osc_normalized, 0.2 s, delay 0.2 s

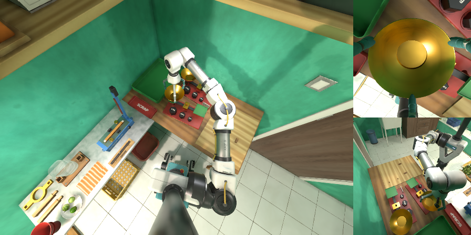R 610 164 194, 2 0 -100, -21 -98 0, 138, tips 0 -75 199, 64 37 200, -66 39 199. Camera 123 14 935, 37 10 -92, 26 -96 0

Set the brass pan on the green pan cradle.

[-0.001, -0.002, 0.001, 0.000, 0.000, 0.000, -0.41, 0.000, 0.000, 0.000, 0.000, 0.000, 0.000, 0.000, 0.000, 0.000]
